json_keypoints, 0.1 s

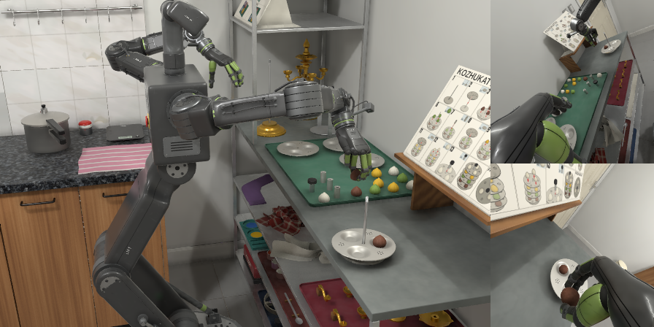R 506 -279 178, 0 -4 -100, 16 -99 4, 24, tips 15 25 124, 24 63 125, 7 65 125, -10 43 56, -22 42 51. L 231 345 313, 12 -11 -99, -72 67 -16, 96, tips 15 12 123, 21 -106 124, 4 -106 125, -13 -107 122, -28 -104 102. Base. Camera -121 -1633 800, 20 91 -37, 98 -22 -1
{"right": {"points": [505.4, -274.4, 297.6, 502.3, -257.0, 176.9, 509.1, -300.4, 178.4], "thumb": [15.2, 25.2, 124.2], "index": [23.9, 63.1, 125.1], "middle": [6.7, 65.2, 124.8], "ring": [-10.2, 42.6, 55.7], "little": [-21.9, 42.0, 50.9]}, "left": {"points": [217.3, 358.1, 431.4, 189.1, 383.4, 303.6, 273.2, 305.7, 322.3], "thumb": [15.0, 12.0, 123.1], "index": [21.1, -105.7, 124.2], "middle": [4.0, -106.2, 125.3], "ring": [-12.5, -106.9, 121.5], "little": [-28.1, -104.4, 102.2]}, "base": [0.0, 0.0, 0.000]}

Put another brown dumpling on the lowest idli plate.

{"right": {"points": [488.1, -308.9, 271.6, 487.4, -299.3, 151.1, 487.2, -328.1, 152.3], "thumb": [16.0, 33.3, 122.4], "index": [23.3, 59.3, 124.1], "middle": [6.4, 60.5, 123.2], "ring": [-10.3, 42.9, 55.4], "little": [-21.4, 41.7, 51.1]}, "left": {"points": [217.2, 358.0, 431.4, 189.1, 383.4, 303.6, 273.1, 305.7, 322.3]}, "base": [0.0, -0.1, 0.000]}
